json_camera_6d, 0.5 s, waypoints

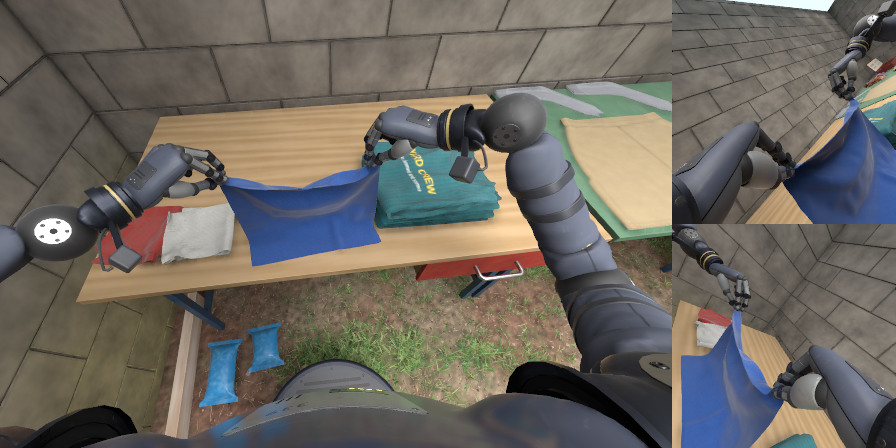R 69 -123 489, -38 33 87, -77 -63 -10, 0, tips 16 42 125, 22 51 125, 6 47 125, -10 43 56, -22 42 51. L -214 -86 471, 44 -8 89, -42 86 28, 0, tips 15 -40 125, 23 -47 125, 7 -52 127, -10 -43 56, -22 -42 51. Base. Head -5 55. Camera 1372, 0 -57 -82
{"right": {"position": [0.069, -0.123, 0.489], "rotation": [-0.516, 0.701, -0.492, -0.768, -0.633, -0.095], "gripper": 0.000, "thumb": [0.016, 0.042, 0.125], "index": [0.022, 0.051, 0.125], "middle": [0.006, 0.047, 0.125], "ring": [-0.010, 0.043, 0.056], "little": [-0.022, 0.042, 0.051]}, "left": {"position": [-0.214, -0.086, 0.471], "rotation": [0.790, 0.503, -0.351, -0.422, 0.861, 0.284], "gripper": 0.000, "thumb": [0.015, -0.040, 0.125], "index": [0.023, -0.047, 0.125], "middle": [0.007, -0.052, 0.127], "ring": [-0.010, -0.043, 0.056], "little": [-0.022, -0.042, 0.051]}, "base": [0.000, 0.000, 0.000], "head": [-0.087, 0.960]}

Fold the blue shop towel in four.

{"right": {"position": [0.049, -0.158, 0.501], "rotation": [-0.514, 0.702, -0.492, -0.770, -0.631, -0.095], "gripper": 0.000, "thumb": [0.019, 0.078, 0.107], "index": [0.019, 0.035, 0.118], "middle": [0.003, 0.031, 0.115], "ring": [-0.011, 0.043, 0.056], "little": [-0.021, 0.042, 0.051]}, "left": {"position": [-0.244, -0.124, 0.485], "rotation": [0.792, 0.502, -0.349, -0.415, 0.861, 0.295], "gripper": 0.000, "thumb": [0.019, -0.075, 0.107], "index": [0.018, -0.033, 0.117], "middle": [0.005, -0.035, 0.116], "ring": [-0.010, -0.042, 0.057], "little": [-0.021, -0.042, 0.051]}, "base": [0.000, 0.000, 0.001], "head": [-0.085, 0.960]}
